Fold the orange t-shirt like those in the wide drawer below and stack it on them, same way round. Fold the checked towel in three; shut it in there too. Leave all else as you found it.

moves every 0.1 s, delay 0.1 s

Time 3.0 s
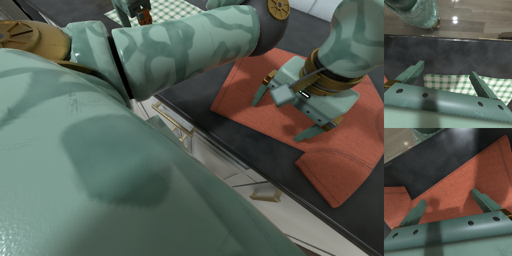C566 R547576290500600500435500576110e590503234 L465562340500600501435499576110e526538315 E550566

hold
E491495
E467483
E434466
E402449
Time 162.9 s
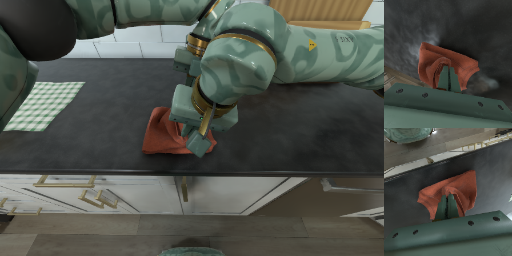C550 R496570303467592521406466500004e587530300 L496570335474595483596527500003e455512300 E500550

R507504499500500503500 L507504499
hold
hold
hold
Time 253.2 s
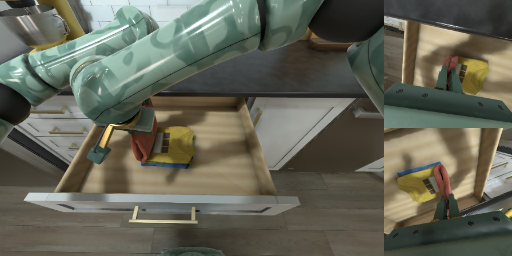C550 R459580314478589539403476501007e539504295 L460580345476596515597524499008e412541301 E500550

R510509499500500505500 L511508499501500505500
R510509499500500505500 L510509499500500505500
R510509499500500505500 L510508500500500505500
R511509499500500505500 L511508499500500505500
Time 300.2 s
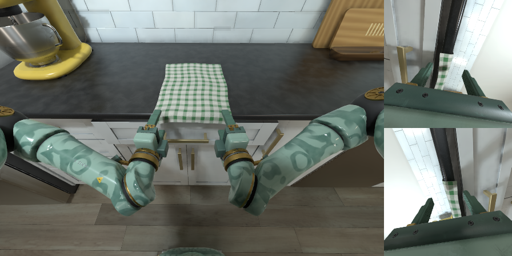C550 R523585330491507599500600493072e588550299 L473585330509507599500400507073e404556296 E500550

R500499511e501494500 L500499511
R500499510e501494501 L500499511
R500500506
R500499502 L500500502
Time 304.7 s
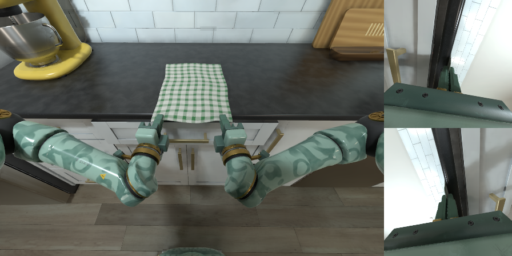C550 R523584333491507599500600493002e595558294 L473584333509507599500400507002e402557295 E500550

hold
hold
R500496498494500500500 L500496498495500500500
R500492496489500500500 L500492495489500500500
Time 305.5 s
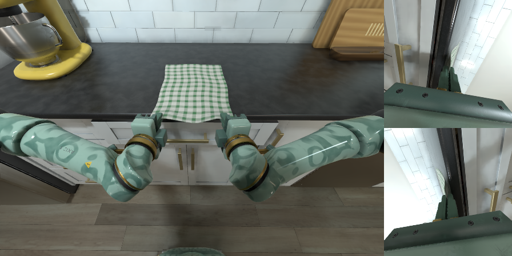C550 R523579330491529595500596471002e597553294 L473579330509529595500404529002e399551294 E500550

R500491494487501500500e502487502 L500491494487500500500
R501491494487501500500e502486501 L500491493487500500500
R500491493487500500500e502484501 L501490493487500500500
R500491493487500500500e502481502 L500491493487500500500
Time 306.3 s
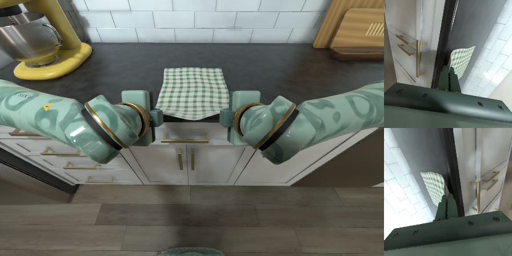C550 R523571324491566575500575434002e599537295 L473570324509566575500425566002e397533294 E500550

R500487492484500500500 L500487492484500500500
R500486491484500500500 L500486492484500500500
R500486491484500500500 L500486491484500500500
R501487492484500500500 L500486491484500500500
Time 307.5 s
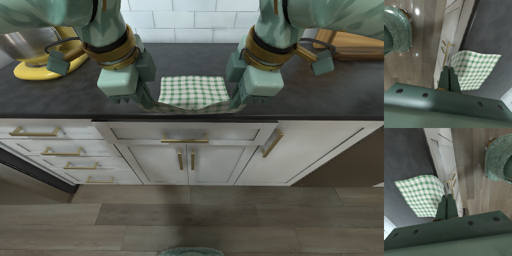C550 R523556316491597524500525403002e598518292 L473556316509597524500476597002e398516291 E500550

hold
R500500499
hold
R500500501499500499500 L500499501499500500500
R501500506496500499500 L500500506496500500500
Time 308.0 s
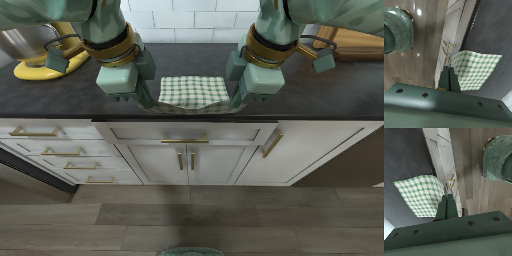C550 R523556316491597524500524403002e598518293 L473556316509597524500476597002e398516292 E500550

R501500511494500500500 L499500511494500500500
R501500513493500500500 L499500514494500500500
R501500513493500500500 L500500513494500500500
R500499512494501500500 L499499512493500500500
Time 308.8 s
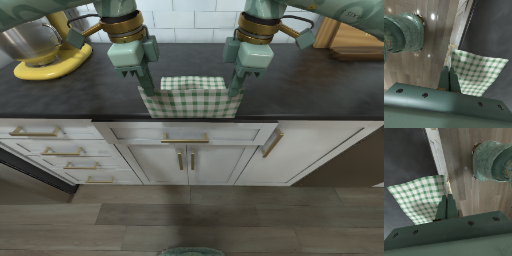C550 R524557328491600504500504400002e592520296 L472556328509600504500496600002e404518295 E500550

R500506512496500500500 L500506512496500500500
R500507512496500500500 L500507512496500500500
R500507512496500500500 L499507513496500500500
R500507513496500500500 L500507513497500500500
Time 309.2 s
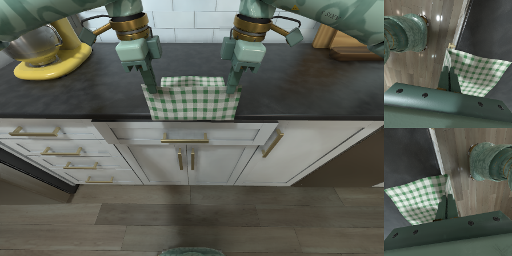C550 R524560333491600497500497400002e589522298 L472560334509600497500503600002e408520298 E500550

R500507513497500500500 L500507512497500500500
R500506512497500500500 L500507512496500500500
R501507511496500500500 L500507512496500500500
R500509510496500500500 L500508511497500500500
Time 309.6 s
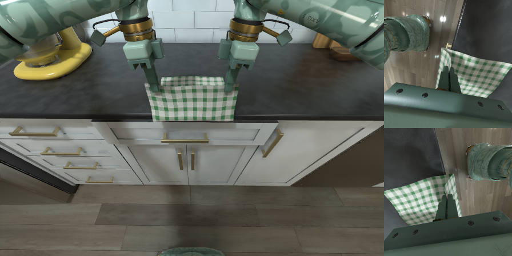C550 R524564340491599490500490400002e584524300 L472563340509599490501510600002e412523300 E500550

R500510509497500500500 L500509509497500500500
R500509508497500499500 L500510508497499500500
R500509508497500499500 L500510508497500500500
R500510509497500500500 L499510509497500501500
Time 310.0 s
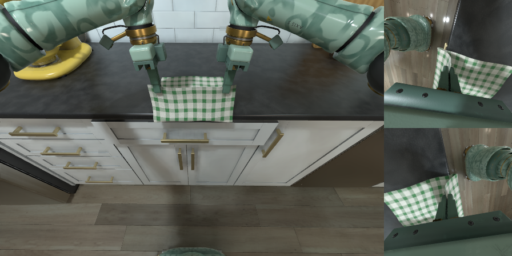C550 R523568344492599485500485401002e580527302 L472568344509598485500515599002e416526302 E500550

R501510509497500500500 L500510508497500501500
R501510508497500500500 L500510508497500500500
R500510507497500500500 L500510508497500500500
R500509506497500500500 L500509506497500500500
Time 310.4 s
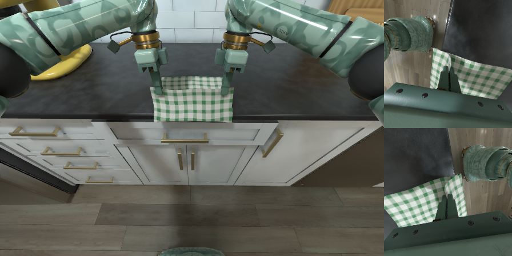C550 R524572347491598481500481402002e575530304 L472572348509598481500519598002e421528304 E500550

R500509504498500500500 L500509504498500500500
R500509503498500500500 L500508503498500500500
R500508503497500500500 L500508503497500500500
R500508503497500499500 L500509503497500500500
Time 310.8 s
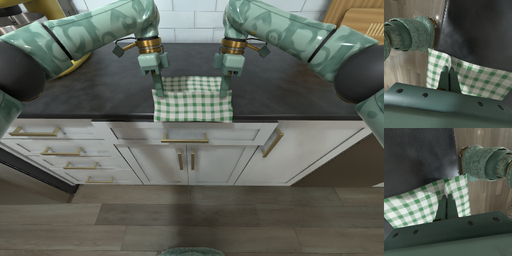C550 R524576350491597477500477403002e572532305 L472576350509597477500523597002e425531305 E500550

R500508503497500499500 L500509503497500500500
R500508503497500500500 L500508503498500500500
R500507502 L500507502498500500500
R500503501
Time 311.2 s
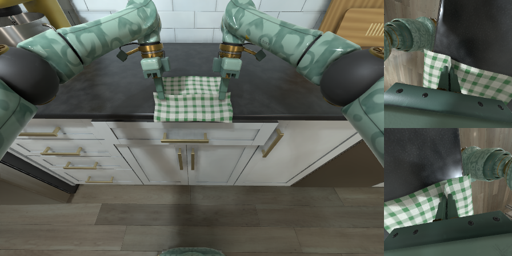C550 R524580351491596473500473404002e567534305 L472580351509596473500527596002e429533305 E500550

hold
hold
R500500499499500500500
hold
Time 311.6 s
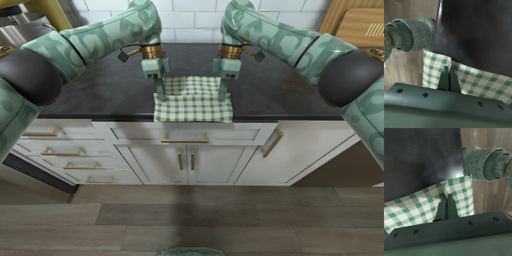C550 R524580351491596473500473404002e567534305 L472580351509596473500527596002e429533305 E500550

hold
hold
R500499500500500500512 L500500501500500500512
R500500502500500500514 L500500502500500500514
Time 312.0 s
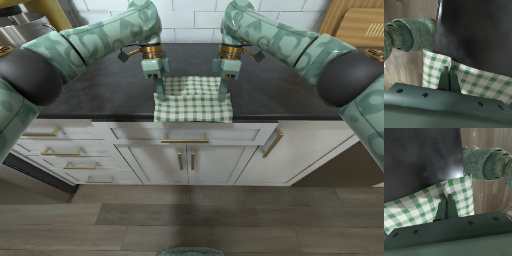C550 R524581351491596472500472404014e567534305 L472580352509596473500527596014e429533305 E500550

R500500505501500500500 L500500505
R500499508 L500499508501500500500
R500498509501500500500 L500499509
R500498509502500500504 L500499509502500501504
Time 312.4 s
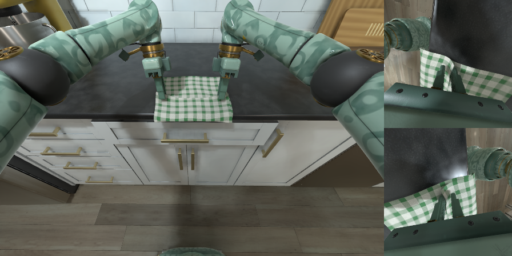C550 R524580355491596473500473404016e562534306 L472580355509596473500527596016e434533306 E500550

R500496510503500500500 L500497509503500501500
R500494510504500500500 L500494511504500500500
R500493511505500499500 L500493512505500500500
R500492511505500499513 L500492511505500500513
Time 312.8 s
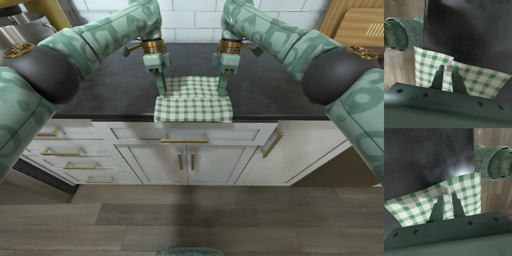C550 R524579360491597479500478402020e558533306 L472579360509597479500522598020e438532306 E500550

R499486505507500500500 L501486504507500500500
R499480497510500500511 L501479497510500500511
R499477493511500500500 L501476493511500500500
R499478493509500501500 L501478493509500500500
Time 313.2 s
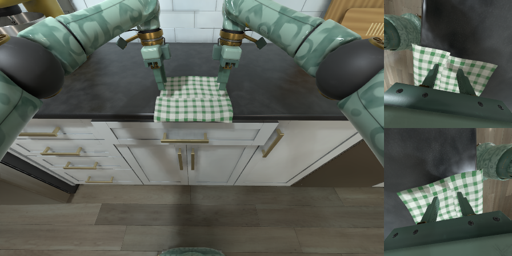C550 R523571360492599492500492400044e567529305 L473571360508599492500508600044e429528305 E500550

R499487496505500501500 L501487496505500500500
hold
R500500500500500500500 L500499500
hold
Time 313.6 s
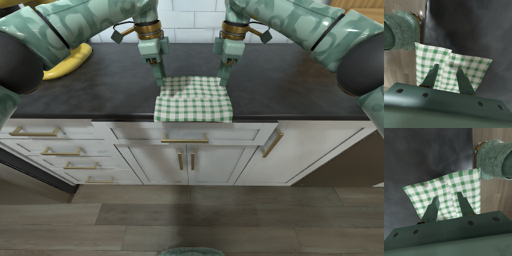C550 R523568359491600497500497400044e571528304 L473568359508600496500504600044e426526304 E500550

L500499499
R500499499
R500499499
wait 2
R500498492507500500506 L500498492507500500506
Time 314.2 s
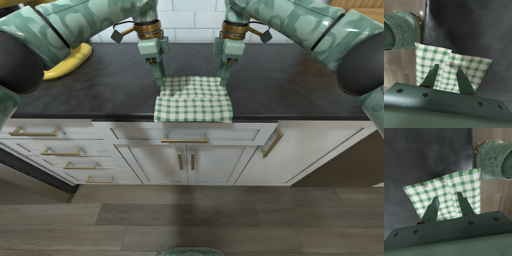C550 R523568359491600497500496400044e571528304 L473568359508600496500504600044e426526304 E500550

R500497485514500500512 L500497484514500500512
R501496480516500500500 L499495480517500500500
R500496480516500500505 L500496481516500499517
R500497482516500500500 L500497482516500499500
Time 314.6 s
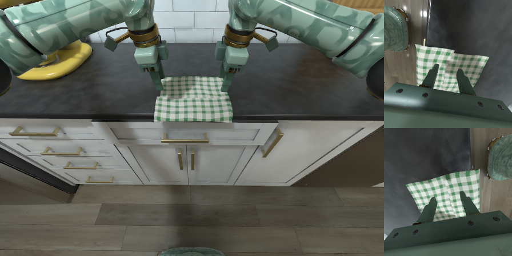C550 R523566352492598520500520402061e586529301 L473566352509598520500480598061e410527300 E500550

R500496482516500500506e521504492 L500497481516500500506
R499495481516499500500 L500495480515500500500
R499495480516499500506 L500495481515500500505
R500496481515500500500 L500496481516500501500
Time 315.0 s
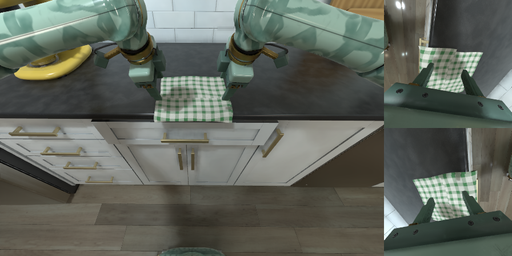C550 R523565344492589544500544410073e595530297 L473565344509590543500457590072e401527296 E500550

R500497482515500500500 L500497482516500500500
R500502486515500500500 L500502486515501500500
R500507490514500500500 L500508490514500501500
R500510492514500500500 L500510492514500500500
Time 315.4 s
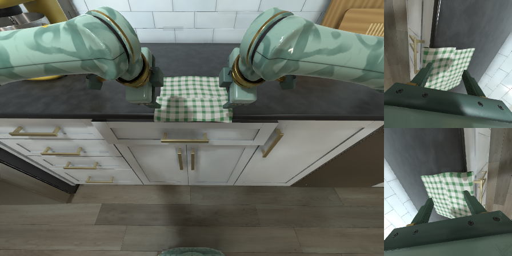C550 R523566338492577564500564423073e599532294 L473566338508577564500436577072e397529294 E500550

R500510492514500500500 L500510492514500500500
R499509491514499500500 L500509492514500500500
R500509491515499500500 L500510491514500500500
R500509492515500499500 L500509491514500501500
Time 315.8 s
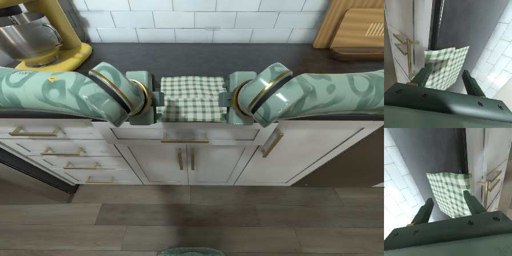C550 R523570334491560579500579439073e600538294 L473570334509561579500421561072e396535294 E500550

R500508492513500500500 L500508492514500500500
R500505494508500500500 L500505495509500500500
hold
hold
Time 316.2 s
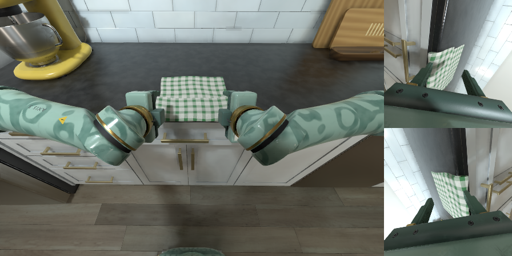C550 R523572332491550586500587450073e600543294 L473572332509549587500413550072e397540294 E500550

hold
hold
R500504497505500500500 L500505497505500500500
R500509494510500500500 L500510493509500500500
R500511492511500500500 L500511492511500500500
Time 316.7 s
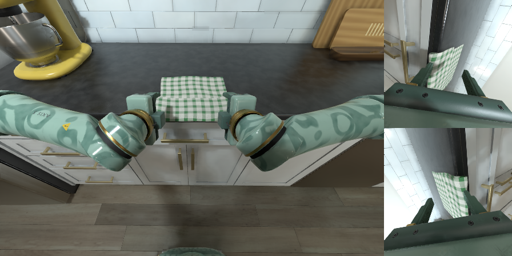C550 R523575331491544590500590456073e599547294 L473575331509544590500410544072e398544294 E500550

R500511492512500500500 L500511492512500500500
R499513493514500500500 L500513493513500500500
R499514494515500500500 L500514495515500500500
R500515495516500500500 L500515495516500500500
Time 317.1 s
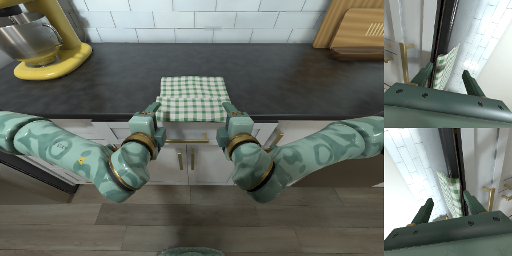C550 R523580328492524597500597476073e597558293 L473580328509524597500403524072e400555294 E500550

R500513496516500500500e494517498 L500514496516500500500
R500508500515500500500e493509501 L500508501515500500500
R500503506514500500500 L500503506514500500500
R500501509513500500500 L500501509513500500500
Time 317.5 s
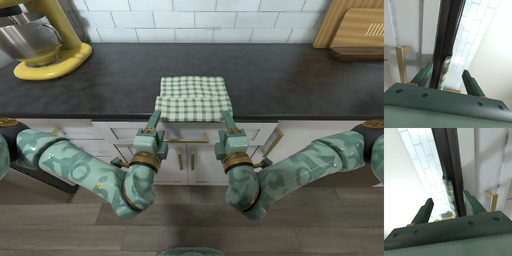C550 R523584328492501600500600499073e594563293 L473585329509501600500400501072e402562293 E500550

R500501509513500500500 L500500509513500500500e507501503
R500500508513499500500 L500500509514500500500e508502503
R500500508512499500500 L500500508513500500500e507504502
R500497505508500500500 L499497505507500500500
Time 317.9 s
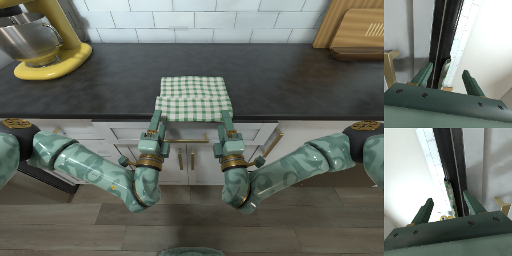C550 R523585333491480598500598520073e592564293 L473585333509480598500402480072e405563294 E500550

R500493501 L500494501
R500491499 L500492499
R500492499 L500491499
R500493500499500500500 L500492500499500500500
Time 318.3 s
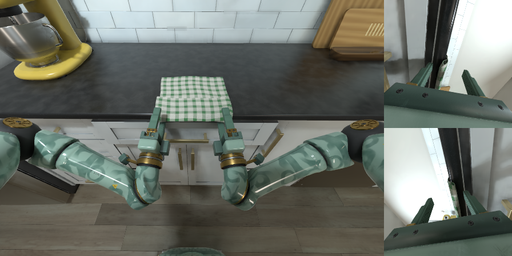C550 R523582333491479597500598521073e592563294 L473582333509479597500402479072e405562294 E500550

R501493499498500500500 L500493499498500500500
R500493498498500500500 L500493498498500500500
R500493498497500500500 L500493498498500500500
R500494499496500500500 L500494499497500500500
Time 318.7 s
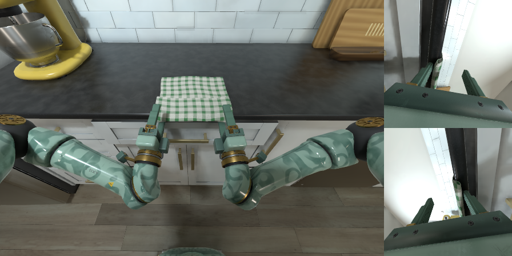C550 R523579333491483598500598517073e593561294 L473579333509483598500402483072e404560295 E500550

R500494499496500500500 L500494499496500500500
R500494499496500500500 L500494499496500500500
R500494500496500500500 L500495499496500500500
R500496500
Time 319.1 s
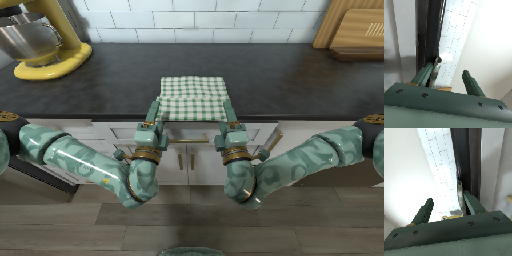C550 R523577332491489599500599511073e595559294 L473577333509489599500401489072e402558295 E500550

L500498500
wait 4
R500500500
hold
hold
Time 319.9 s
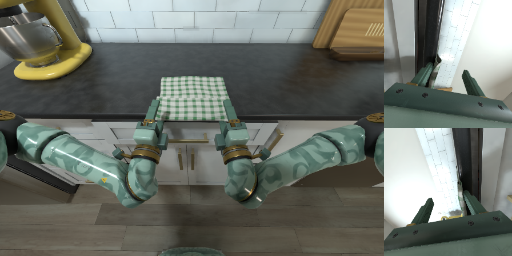C550 R523577333491489599500599511073e595559294 L473576333509489599500401489072e402557295 E500550

R500504501498501500479 L500504501498500500480
R500508502496501500460 L500508502496500500460
R500509502495500500464e499496502 L500509502494500500500e501497502
R500509502494500500477 L500509501493500500482e501496502
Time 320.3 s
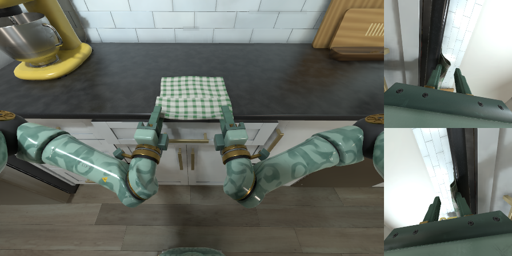C550 R523579333492495599500600506032e594559294 L473579334509495599500400495032e402557295 E500550

R500509501493500500500 L500509500493500500500e500498501
R500508500493500500486 L500509500493500500493e499499500
R500507499494500500500 L500507500494500500493e499498500
R500505499495500500500 L500504499496500500495e500498500
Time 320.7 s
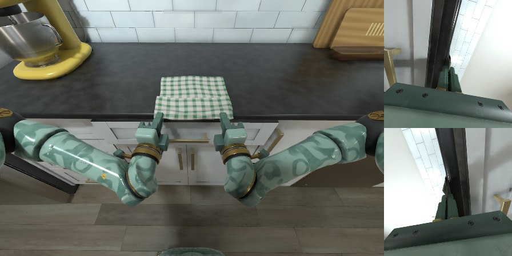C550 R523583334492505600500600495002e594558294 L473583334509505599500400505004e402556295 E500550

L500502499498500500500
L500500500499500500500
hold
hold
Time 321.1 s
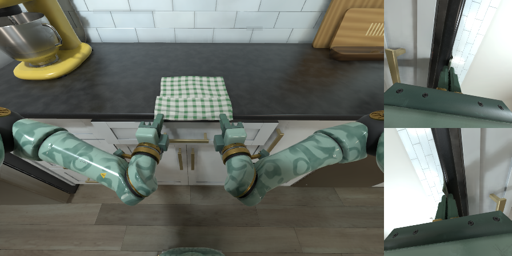C550 R523584334492507599500600493002e595558294 L473584334509507599500400507003e402555295 E500550

L500499499
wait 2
R500496498494500500500 L500496498495500500500
R501492496489500500500 L500492496489500500500
R501490495488500500500 L500490494487500500500
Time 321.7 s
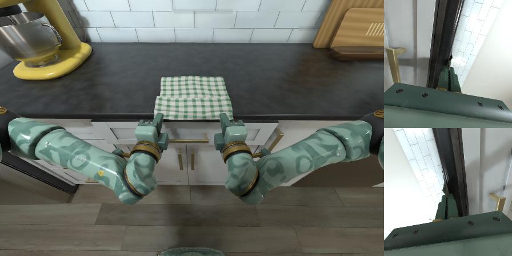C550 R523582333492515599500599485002e596555294 L473582333509515598500401515003e401553295 E500550

R500491495487500500500 L500491494487500500500
R500491495487500500500e503485501 L500491495487500500500e496483500
R500491494487500500500 L500490495487500500500
R500490494487500500500 L500490494488500500500
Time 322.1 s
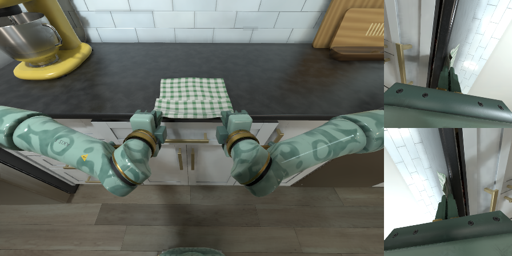C550 R523578331491534594500594466002e598550294 L473578331509534594500406534003e399547295 E500550

R500490494487500500500 L500491494488500500500
R500491495488500500500 L499491494487500500500
R500490495488500500500 L500490494487500500500
R501489494486500500500 L500488494486500500500
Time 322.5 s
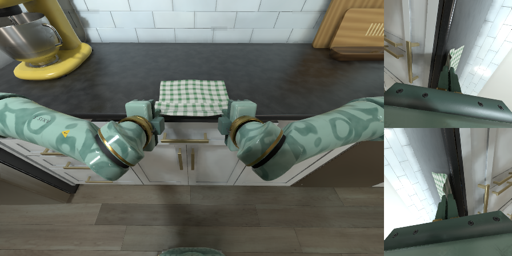C550 R523574328491551586500586449002e599543294 L473574328509551585500414552003e397539295 E500550

R501488494484500500500 L499487494485500500500
R501487494484500499500 L499487494484500500500
R501486494484501499500 L500486494484500500500
R501486494484501500500 L500486494484500500500
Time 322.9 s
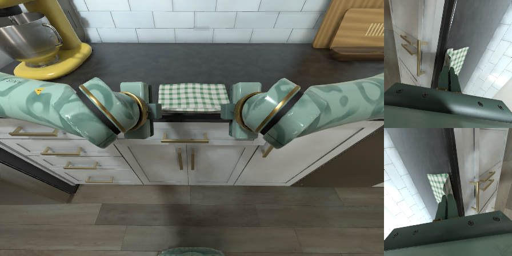C550 R524569326492570571500571430002e600532294 L473568326509570571500429570003e396530293 E500550

R500486494484500500500 L499486493484500500500
R500486494484500500500 L499486493484500500500
R501486493484500500500 L499486494484500501500
R501487494485500500500 L500487495485500501500
